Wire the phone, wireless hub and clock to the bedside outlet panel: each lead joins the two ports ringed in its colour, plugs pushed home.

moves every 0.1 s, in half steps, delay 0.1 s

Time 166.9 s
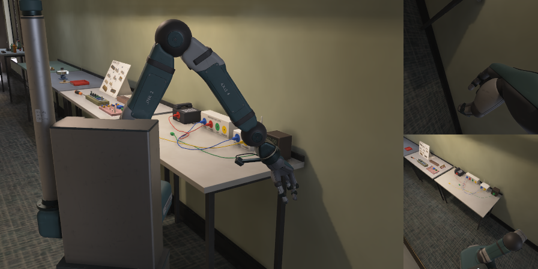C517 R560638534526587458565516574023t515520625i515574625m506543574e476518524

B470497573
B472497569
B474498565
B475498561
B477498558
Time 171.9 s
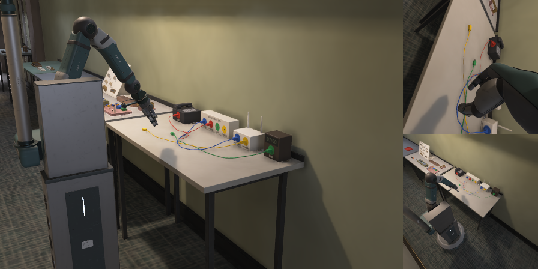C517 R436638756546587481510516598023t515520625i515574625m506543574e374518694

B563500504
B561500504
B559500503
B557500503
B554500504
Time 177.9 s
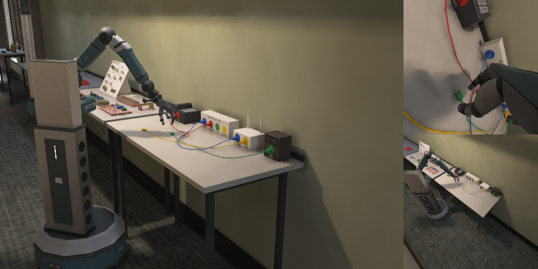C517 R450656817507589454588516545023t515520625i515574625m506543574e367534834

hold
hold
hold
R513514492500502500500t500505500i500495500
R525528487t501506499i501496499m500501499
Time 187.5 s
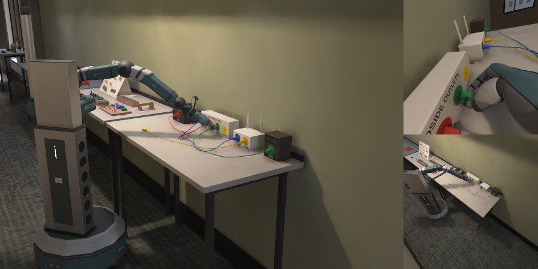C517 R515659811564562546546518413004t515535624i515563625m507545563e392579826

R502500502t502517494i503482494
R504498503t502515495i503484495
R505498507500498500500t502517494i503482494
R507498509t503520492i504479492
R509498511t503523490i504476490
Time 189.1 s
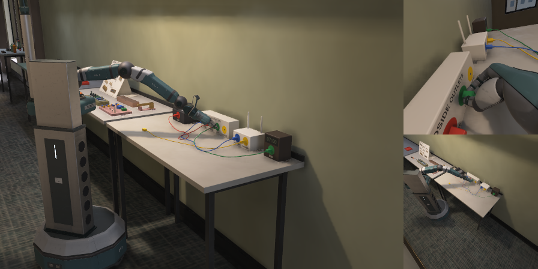C517 R517659813563562547547518413001t513539623i515565625m507545563e393581827

R509502527
R510502529
R510502529
R510502529
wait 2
R508502513t503515494i503480494
R506500501500500500500t499500500i500499500
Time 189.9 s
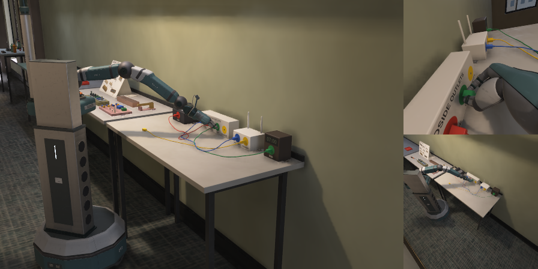C517 R517659813563562547547518413000t513540623i515566625m507545563e393580827

R506500501t500499500i500503500
R504500503500500500500t500497499i500505500
Rt501490500i500507500m500499503
R502500500t503487501m500500506
Ri500501500m500498507
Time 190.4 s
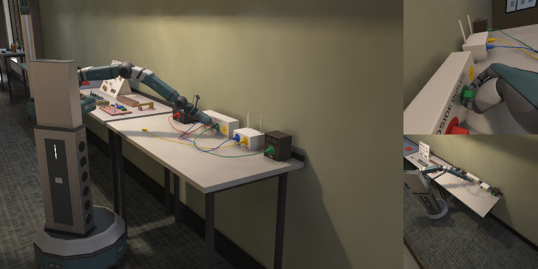C517 R517659813563562547547518413011t513532623i515572626m507544564e393581827

R500500498t502495501i500496500m500500506
R498496498t501494501i500500499m500500505
R489476495500502500500i500502500m499501504
R477454491
R461444493494496503500i500501500
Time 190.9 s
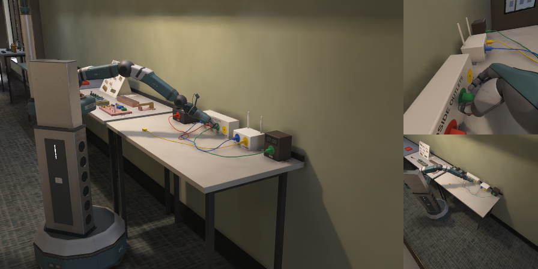C517 R516655812564562546546518413022t515521625i515573625m506544573e392578827

R447448497487490506500m500500501
R442460503479484509500
R441472511475480509500
R442480517473476511500
R442482519473476511500
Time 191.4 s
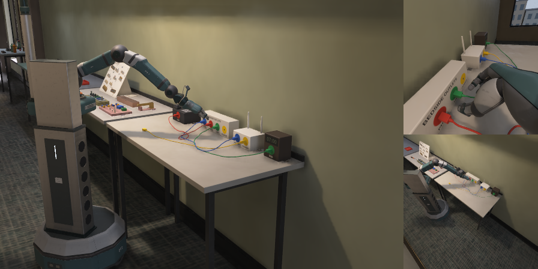C517 R501645811554573542556507417023t515520625i515573625m506544574e384557827

R444482519473476511500
R446484519473476511500
R446484519475476511500
R444486519475476511500
R446486521475474509500
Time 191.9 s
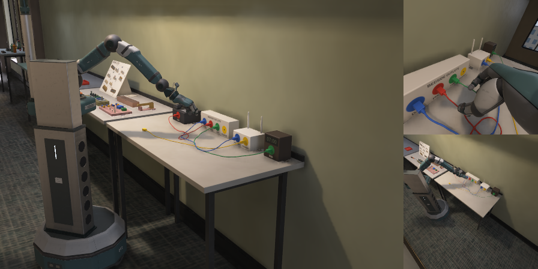C517 R484641816538587532573494432023t515520625i515573625m506544574e376544829

R446488521475474509500
R446490519475474511500
R448492519477474511500
R448494521477474511500
R446498521477474509500
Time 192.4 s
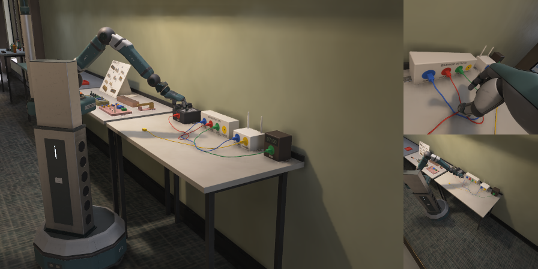C517 R469638820523596518588487454023t515520625i515573625m506544574e367534832

R446500519477472509500
R448504519477472509500
R448506521477472509500
R448508519479474509500
R446510519479474509500
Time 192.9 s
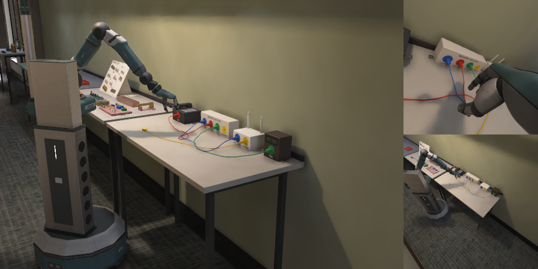C517 R454639824513599500597487482023t515520625i515573625m506544574e359527835

R446512519479472509500
R448514521479472509500
R448518519479472509500
R448520519479470507500
R448522519479470507500
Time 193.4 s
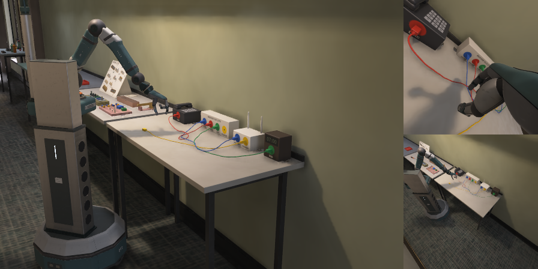C517 R439643828509598482599493510023t515520625i515573625m506544574e353523837

R446524519479472507500
R446526519481472506500
R448528519481470506500
R448530517479470507500
R446532517481470506500
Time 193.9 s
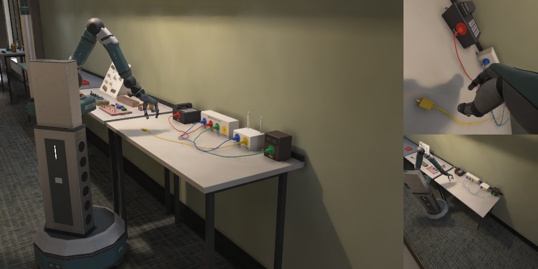C517 R424650833511593465592503538023t515520625i515573625m506544574e350522839

R448532517481472506500
R454530516483472506500
R462526515486478504500
R477516509492488503500
hold
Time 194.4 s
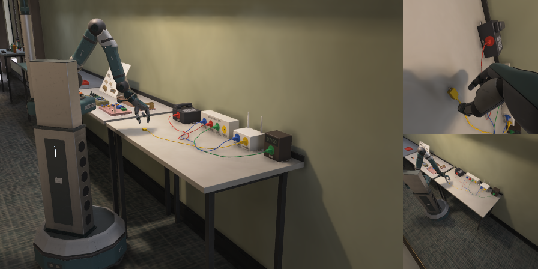C517 R412658836517587454580515558023t515520625i515573625m506544574e352523841

R500500500
R500500500500500500500
hold
R500502500t500504499i500496500
R504516500498498498500
R508532499498496498500i500496500
R506538499498498498500t500504500m500500499
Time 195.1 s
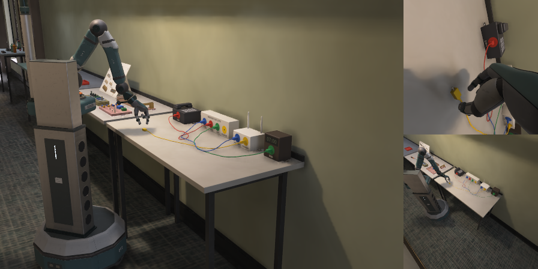C517 R412660836518587454579516559019t515523624i515570625m506544574e354524841

R502534500t500501500m501500500
R500526500t500502500i500497500m500500499
R500520500t500499500i500501500m500500501
Rt500503499i500497499m500500499
Rt500499500i500501500m500500501
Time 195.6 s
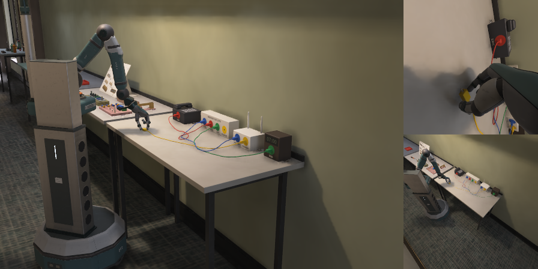C517 R413668836519586453579515560015t515525624i515568625m506544574e363530841

R500502500
Rt500502501i500498501
hold
Rt500504500i500497500
Rt500505500i500495500
Rt499505500i500495500
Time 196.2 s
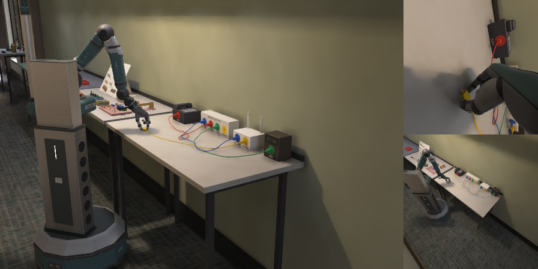C517 R413668836519586453579515560012t516528625i515566625m506543575e363530841

Ri500495500
Rt500502500i501494500
Rt501503499i501496499m500500499
Rt501506498i501495498m500500497
hold
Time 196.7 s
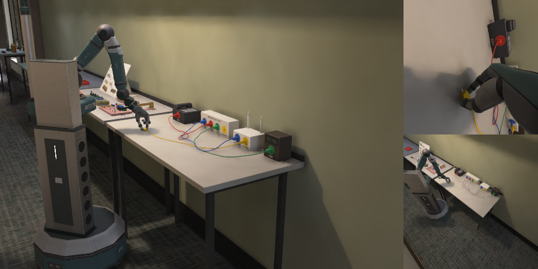C517 R413668836519586453579515560006t515531625i515561626m506544574e364530841

R502500500504506503500t501508498i501493498m500500497
R506498499511516509500m500500497
R510498501518524512500t500506499i501494499m500500497
R510500501520528512500t500505499m500500497
R510500501519530510500
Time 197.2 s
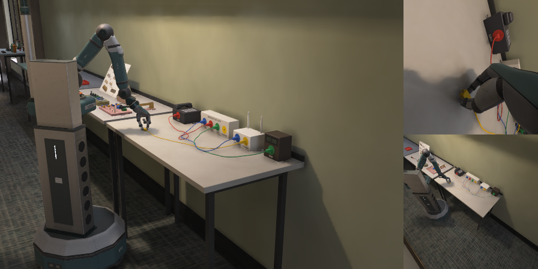C517 R414668836509590458584515552005t515532624i516561625m507544570e363530841

R512500500517530510500i501496499
R512500500517530508500
R510500499517530506500
R510500499517532506500
R512500499517532504500
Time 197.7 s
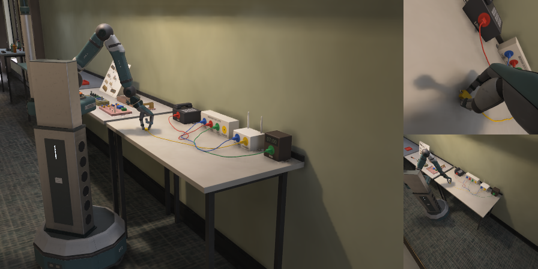C517 R416668837492596475594515529006t515531625i516561626m507544568e363529840

R510502499516532502500
R510502497516532502500
R510500497516532502500
R510502497516530500500t502506499i500496499
R509502495516532498500
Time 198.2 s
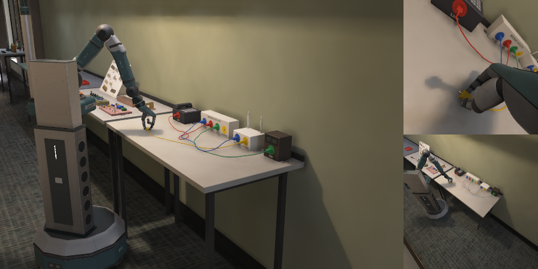C517 R418668837484599494599516501006t515531625i516561626m507544568e363530838

R509502495516532498500t502507499i500495499
R507502495516532498500t501508498
R505502495516532496500m500500499
R505502493516532496500
R505502493516530496500i501494498m500500499
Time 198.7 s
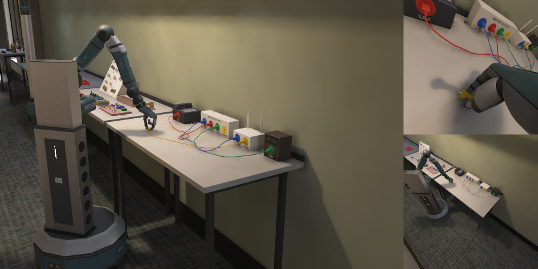C517 R421668836488598514595515474006t516532625i515561626m507544568e364531837

R505504493515530494500
R505504493515532492500
R503504494515530490500
R503504494515530490500
R503504494517530490500
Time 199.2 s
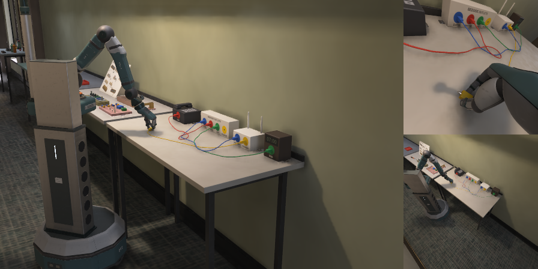C517 R423668835501595530585515449006t516531625i516560625m507544567e365532835

R501504492517530488500
R501504492516528486500
R499506494516528484500
R497506494516526482500
R499506494516526482500
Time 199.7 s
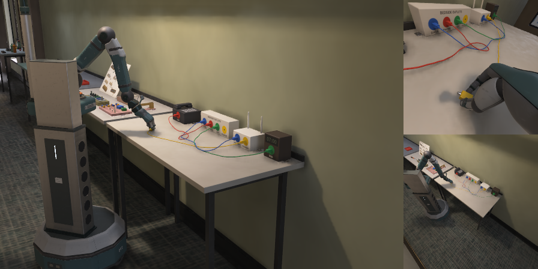C517 R424668834522588542569516430006t516531625i516560625m507544567e367533834

R497506494518526480500
R498508496517524478500
R498508496515522476500
R498508496515520474500
R496508497517518474500
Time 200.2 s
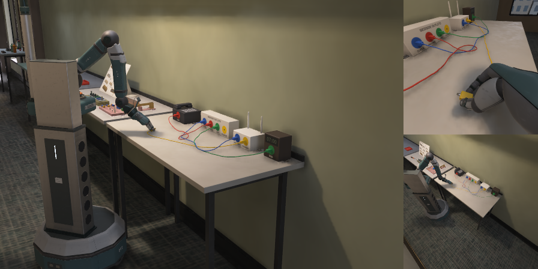C517 R425668832548574547555516418006t516531625i516560625m507544567e372539832

R496508497517516472500
R498508498517514472500
R498510498516514470500
R496508499515512472500
R496508499511508476500
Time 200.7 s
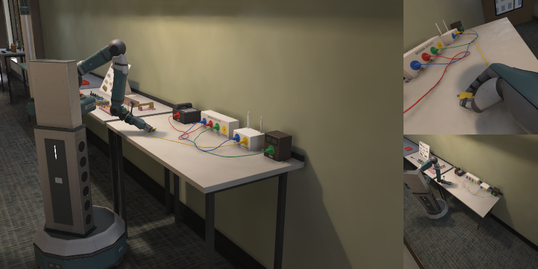C517 R425669832572551547546516413006t516531625i516560625m507544567e382552830

R498506500508504483500
R500504500503502492500
hold
hold
hold
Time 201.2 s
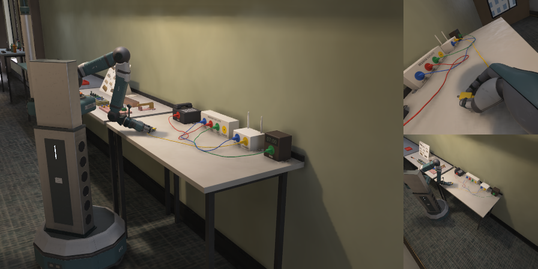C517 R425669831580538547544516412006t517531625i516560625m507544567e386560829

Rt499512496i501491497
R500500500t500518494i502485495m500500499
R508482497t500520493i502483494m500501498
R515460494i503484494m500500497
R527438489498500500500t501516495i503486495m500500497
R536424483496500502500t501511497i502490497m500501498
